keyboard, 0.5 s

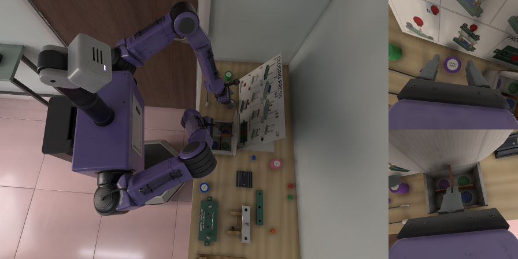R 116 1084 345, 63 78 -6, -8 -1 -100, 2. L 199 1108 542, 53 85 3, 6 0 -100, 64. Base. Camera 1177, 0 95 32, 100 0 0

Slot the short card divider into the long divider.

R> a1 f31 s1 L> d1 f12
